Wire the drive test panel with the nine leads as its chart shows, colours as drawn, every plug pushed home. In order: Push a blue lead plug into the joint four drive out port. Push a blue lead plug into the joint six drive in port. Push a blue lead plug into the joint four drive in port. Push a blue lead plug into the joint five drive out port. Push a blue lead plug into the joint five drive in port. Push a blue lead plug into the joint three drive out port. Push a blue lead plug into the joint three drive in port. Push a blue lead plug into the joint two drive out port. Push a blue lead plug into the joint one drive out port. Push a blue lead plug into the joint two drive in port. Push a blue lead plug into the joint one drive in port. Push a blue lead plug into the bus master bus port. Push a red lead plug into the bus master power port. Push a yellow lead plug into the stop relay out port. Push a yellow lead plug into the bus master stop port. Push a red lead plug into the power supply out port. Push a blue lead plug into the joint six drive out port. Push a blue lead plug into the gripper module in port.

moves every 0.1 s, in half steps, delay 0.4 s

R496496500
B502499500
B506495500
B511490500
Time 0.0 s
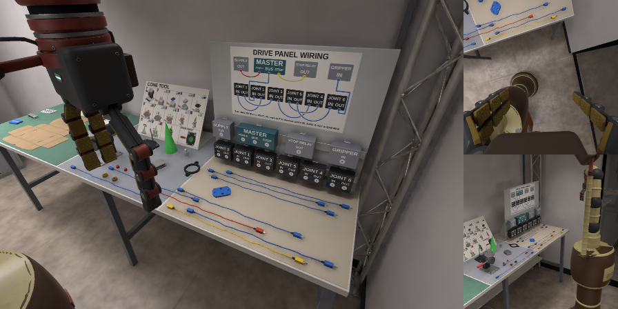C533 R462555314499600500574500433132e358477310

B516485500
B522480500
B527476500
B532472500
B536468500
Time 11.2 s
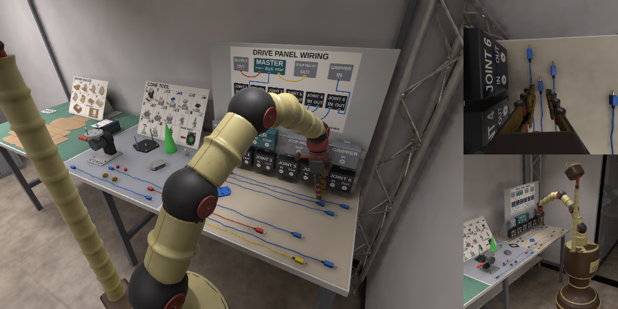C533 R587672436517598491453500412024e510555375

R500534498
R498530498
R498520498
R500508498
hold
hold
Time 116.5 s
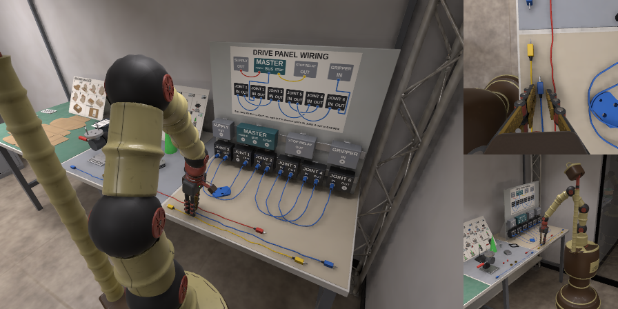C533 R456681427483598509546500589024e460533353

hold
hold
hold
hold
hold
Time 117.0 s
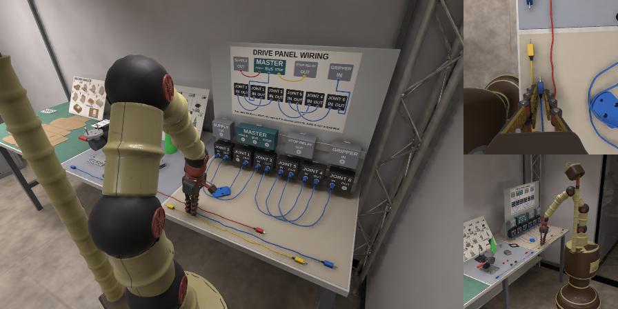C533 R456681426483598508546500589014e460533353

R500486498
R502470500
R513458515500506500500
R524456532500512500500
R533462546500526500500
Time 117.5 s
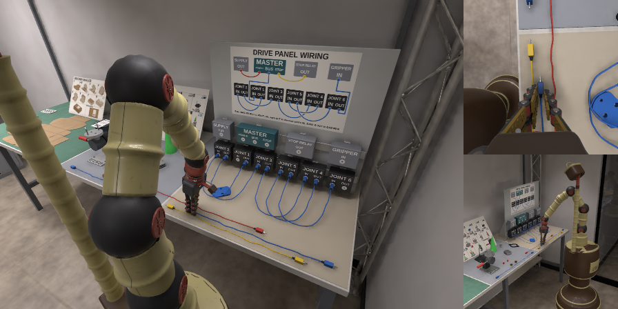C533 R456681426483598508546500589013e460533353

R539470555500540500500
R540476557500548500500
R540480557500554500500
R540482557502556498500
R540482557502554498500
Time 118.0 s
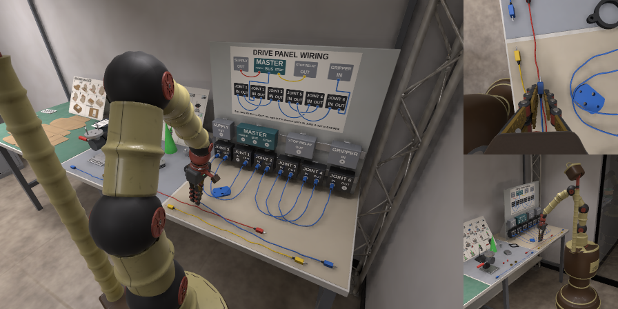C533 R462671435484598511558500582013e461531351

R540482557502554500500
R540482557502556500500
R540484557502556498500
R540482557502556498500
R540484557500556500500
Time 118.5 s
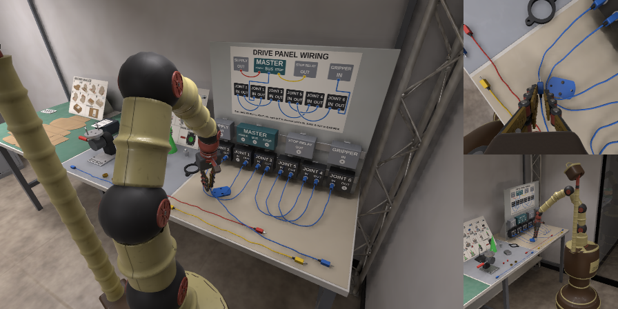C533 R473667451491598516590500545013e463533358

R542486557500554500500
R542488559502554500500
R540488559502554498500
R538494557502546498500
R537498554502534498500
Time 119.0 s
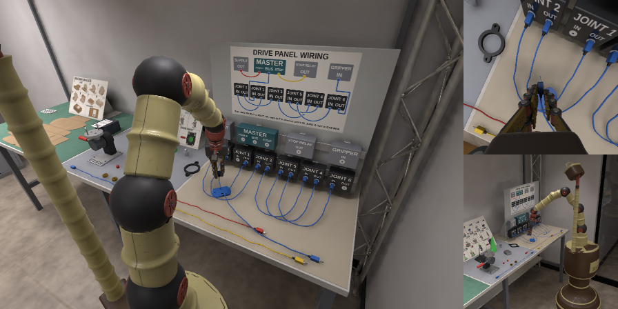C533 R483664467501598518600500494013e466536367

R533508546502520500500
R526514538502510500500
R516514525
R509510517
hold
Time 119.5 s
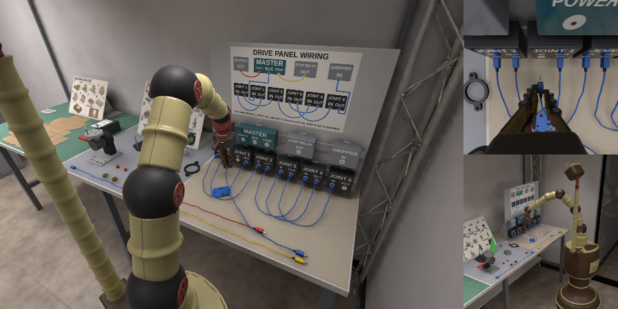C533 R494663483508598516590500456013e469543380

R502498500
hold
hold
R502496500
R504496504
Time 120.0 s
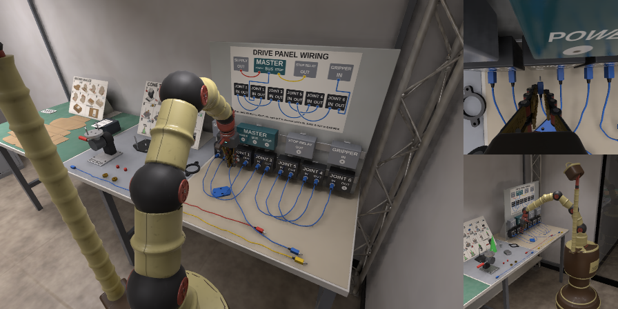C533 R497667488509598517588500453013e471547386

R507496508
R509498513
R509498515
R509496515
R509494515502500498500
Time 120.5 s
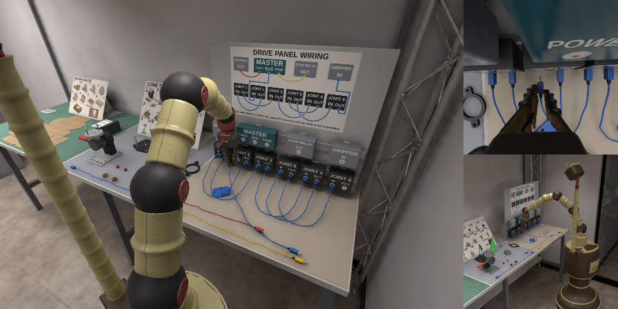C533 R498667489509598517588500453013e471548387

R511494517
R513492521504500498500
R515490523506500498500
R513492521
R509492513
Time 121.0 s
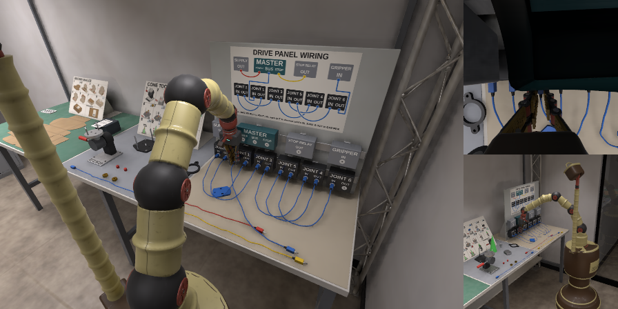C533 R500667494509598516589500453013e473550390

R504494504
R498494496502502498500
R498494494
hold
hold
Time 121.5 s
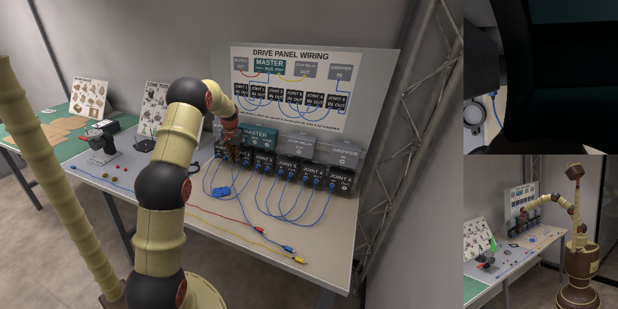C533 R501667495508598516589500454013e474552392

R500494494500500500511
hold
hold
hold
R498496496
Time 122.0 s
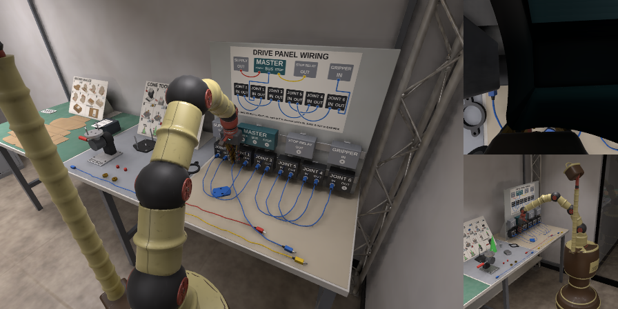C533 R501667495509598517588500453013e473551391

hold
R496492494
R493478484
R494468464502502500500
R502464442502504500500
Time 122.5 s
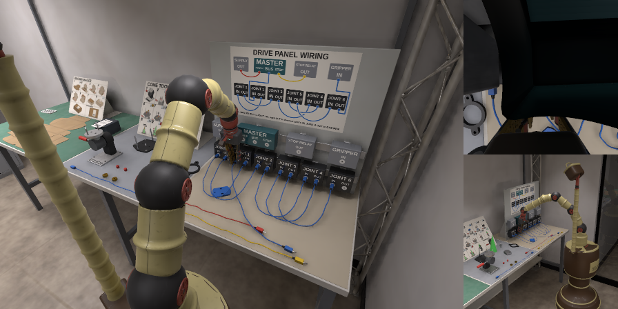C533 R501667494509598517588500453024e473551391

R513472419500510500500
R526480403500518500500
R535492396498528500500
R541500392498538500500
R543504393498548500500
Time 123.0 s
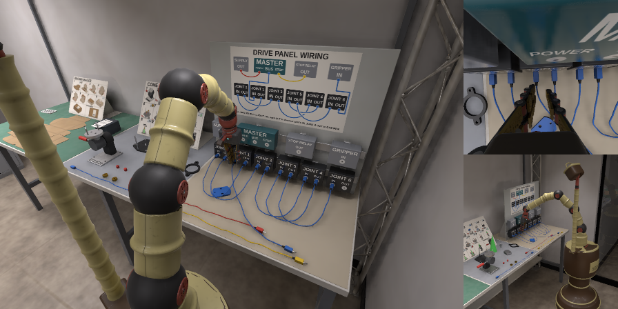C533 R500661486509598517587500451024e472545384

R545504393498554500500
R543502393498558500500
R543502393498558500500
R543504393498558500500
R545504393498560500500
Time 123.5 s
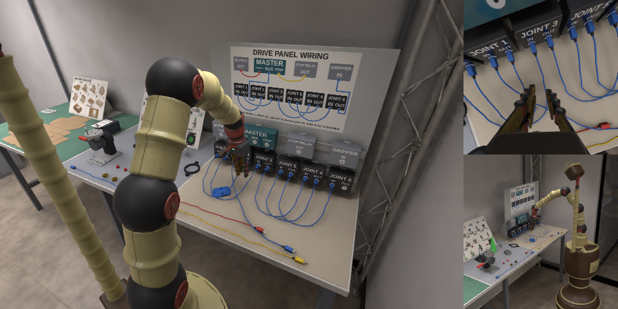C533 R510661458514598514567501426024e472536366

R545504393498560500500
R543504393498560500500
R543504393498560500500
R543504393498558500500
R543504393498556500500
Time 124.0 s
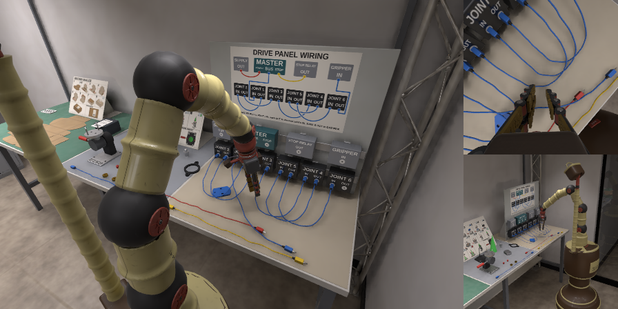C533 R522663430519598504519501402024e472532353

R543504395498550500500
R541508400498542500500
R538512410498532498500
R531518426498522498500
R524522445498514500500
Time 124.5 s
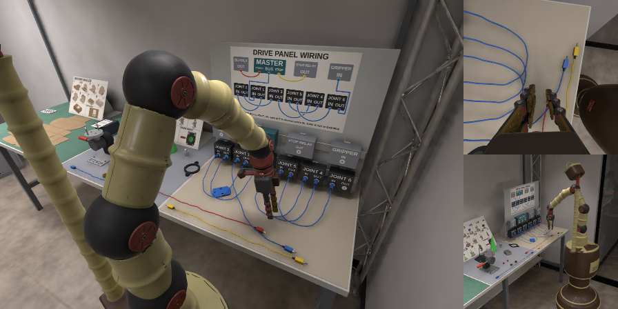C533 R533664402518598495468501405024e472530342

R514526465
R507526484498502498500
R500518494
Re519492519
R500498498
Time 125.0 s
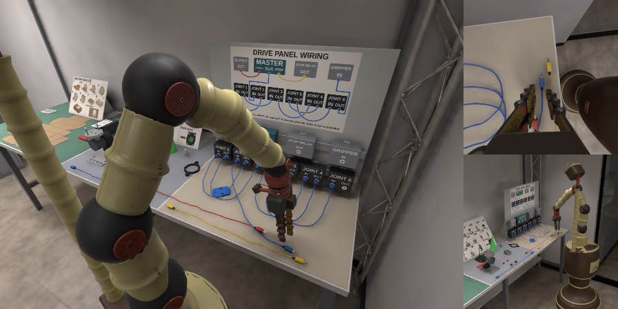C533 R541670383515598491447500415024e474530337

hold
hold
hold
R500508500
R502520500
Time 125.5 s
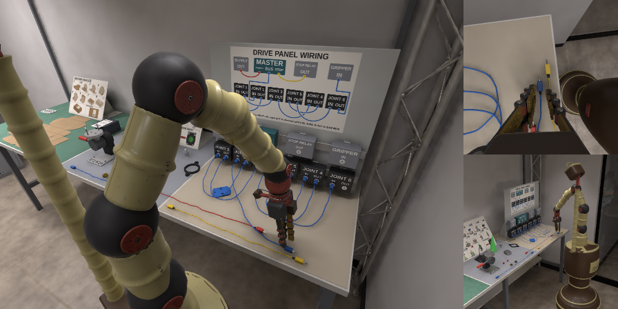C533 R542673382516598490447500415024e476530339

R502528498
R500528498
R500524498
R500516498
hold
R498500498
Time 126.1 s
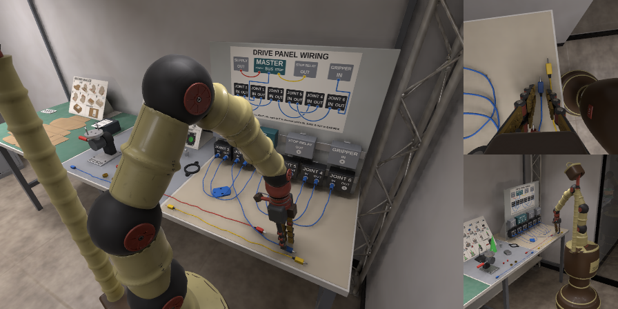C533 R542678382516598490447500415024e479532341

hold
R498498498500500500476
hold
hold
hold
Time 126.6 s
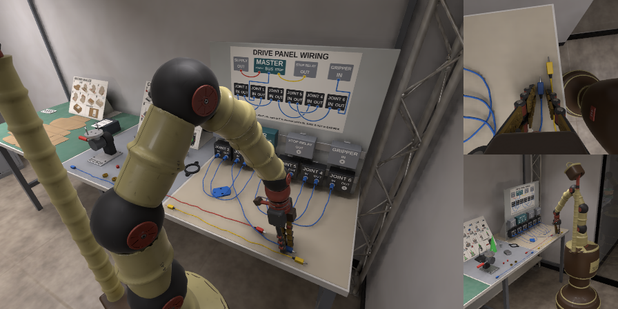C533 R542681382516598490447500415024e481533343

hold
hold
hold
hold
hold
hold
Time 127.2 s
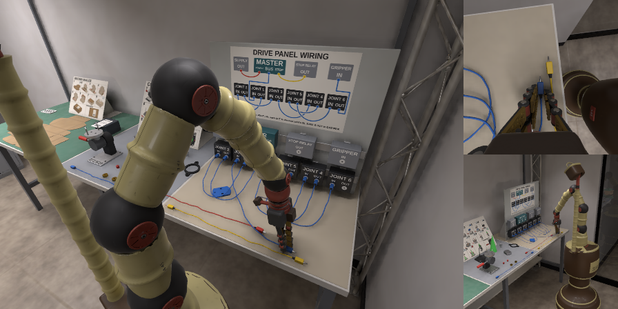C533 R542681382516598490447500415014e481533344

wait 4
R500498498
hold
hold
R500482500
R498464504
R491448521500494500500
R483442543500486500500
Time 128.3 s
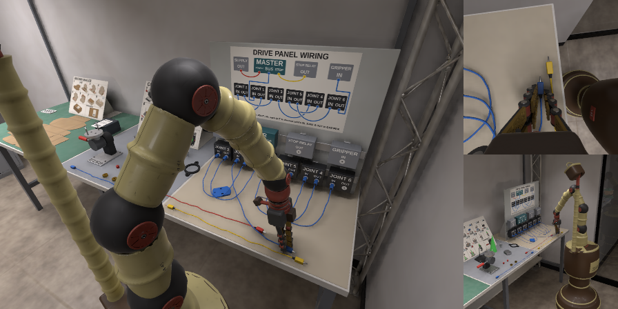C533 R542681382516598490447500415013e481533344

R478440569500474500500
R474442587500462502500
R472446594500452502500
R470448596500444502500
R468450598502442502500
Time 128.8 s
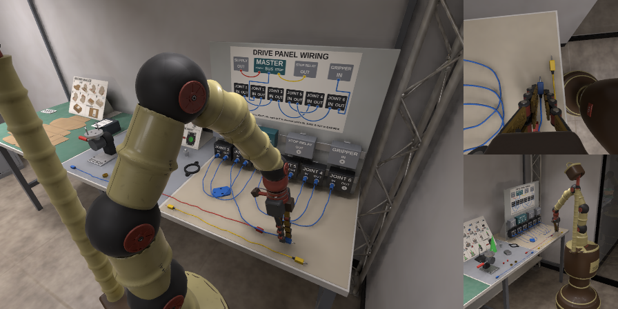C533 R540672387517598491451500413013e476530341

R468450598502440502500
R470450596502440500500
R470450596502440500500
R470450596502440502500
R470448598502440502500
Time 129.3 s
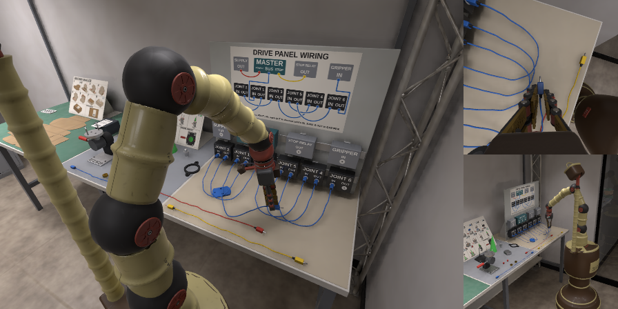C533 R532658412520598498493499400013e471529343

R470450598502440502500
R470450598502442500500
R472452596502442500500
R472454596502444500500
R478464589502454500500
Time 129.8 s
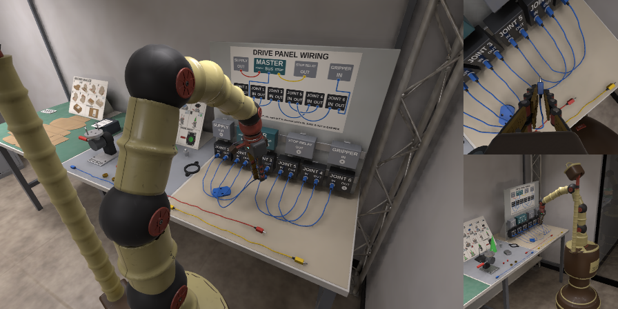C533 R524646438517598508546499411013e471529349

R485476581502464500500
R496492568502478502500
R503506552502490500500
R508512535
R507512518
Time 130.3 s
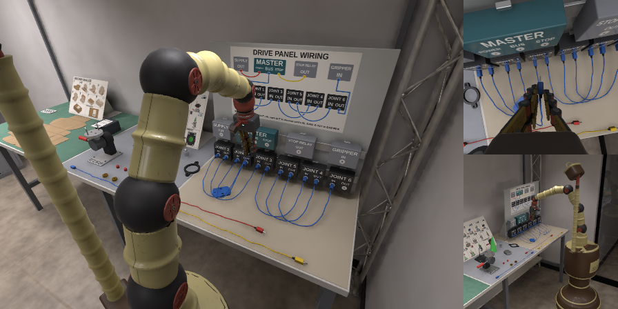C533 R516634465511598515583499444013e472532361

R506506504502500500500
hold
hold
hold
R500494502
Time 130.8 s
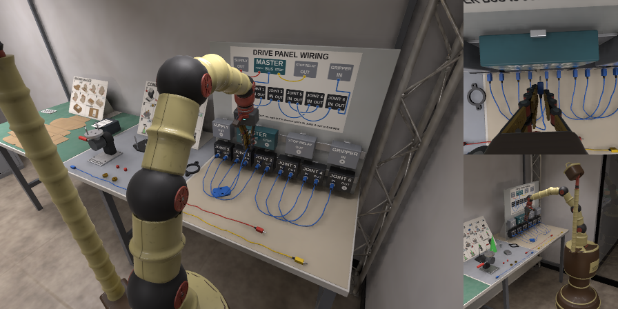C533 R517636478509598516588500453013e475537371

R504494506
R507494510
R509498513
R509498513
R507496512
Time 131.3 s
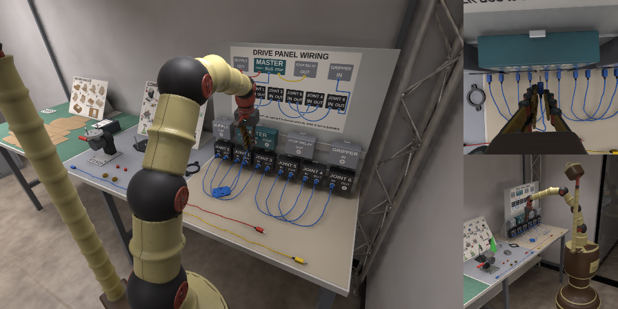C533 R517636478509598517588500453013e476537372

R509494515
R511494519504500498500
R513492523
R513490523506500496500
R513490521
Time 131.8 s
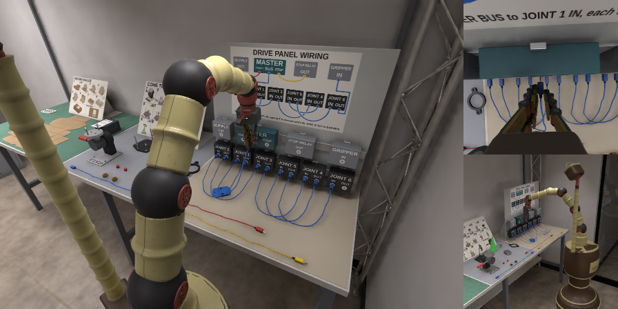C533 R519636482509598516588500453013e477540375

R507492512
R504492504506500498500
R498494496504500498500
R498494494
R498494494502500500500
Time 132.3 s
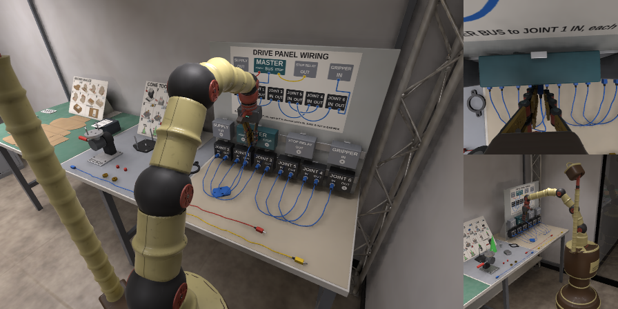C533 R520636485509598515588499453013e479542379

hold
hold
hold
hold
R498494494500500500511
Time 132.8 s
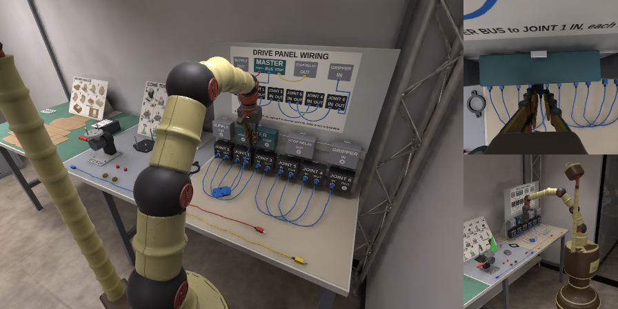C533 R520636485509598517588500453013e478541377

hold
hold
hold
hold
hold
R498492494
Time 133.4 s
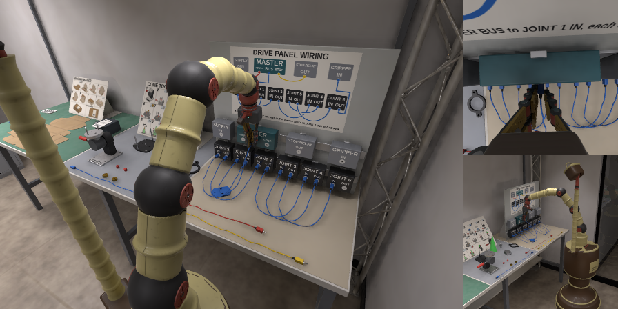C533 R520636485509598517588500453014e478540377

R493478486
R488466467500502500500
R485462449500506500500
R488474431500518500500
R495494418500532500500
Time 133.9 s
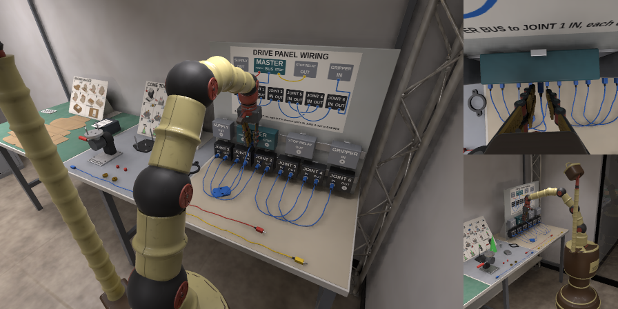C533 R520635484509598517588500453024e478540377

R500516412500542500500
R502530412500550500500
R502536414498556502500
R501538416498558502500
R503540416498558500500
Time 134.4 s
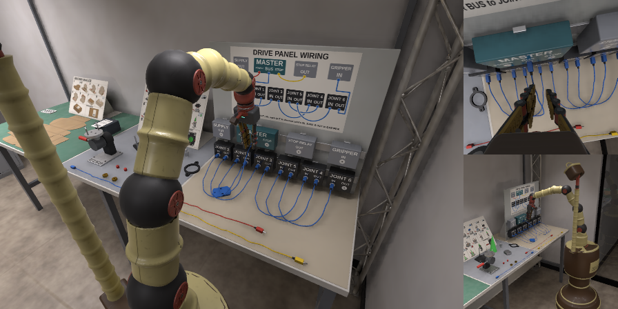C533 R517631468512598516579500439024e473533364

R501542418500558500500
R501544418500558502500
R501544418498558500500
R501544416498558500500
R501542418500556500500
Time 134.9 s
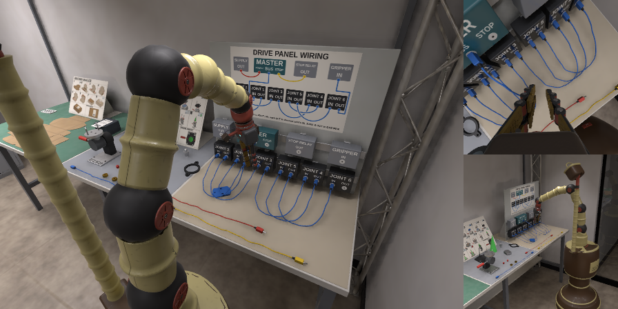C533 R518642446518598508538500408024e469530352

R501542418500556502500
R499544418498558502500
R501548422498554500500
R501548428500546500500
R500546440500534500500
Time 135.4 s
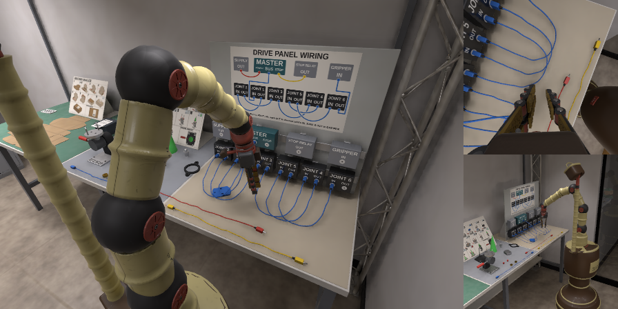C533 R518654424519598498486501401024e468529346

R501542456500522500500
R500538472498510500500
R501530488
R498518494
hold
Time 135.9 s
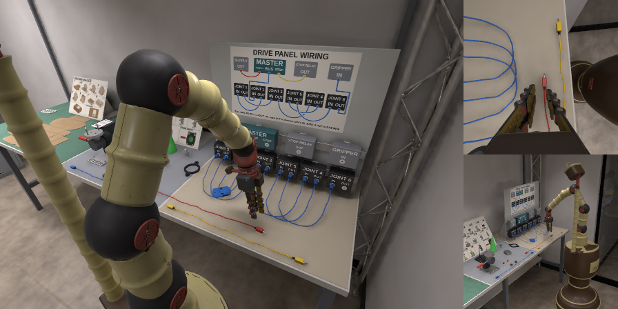C533 R519667406516598490447500415024e469530343

R500498498
Re507490512
hold
hold
hold
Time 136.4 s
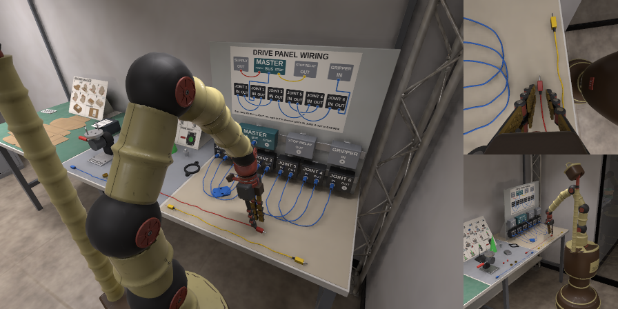C533 R519673404516598489445500416024e471531346

R500506496
R502518496
R502528498e516508527
R502528498e516508527
R500524498e515510521
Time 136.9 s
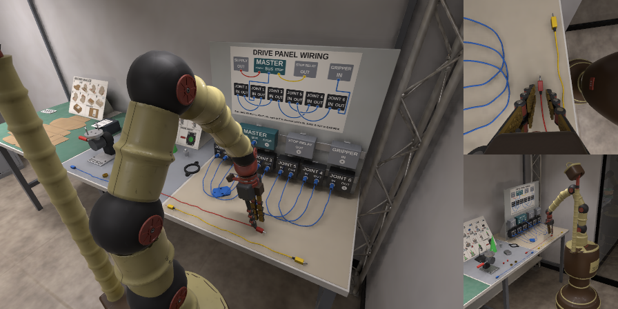C533 R519673404516598489445500416024e471531347

R500516496e509510515
R500506496e505506508
Re504502506
hold
R500498498500500500476
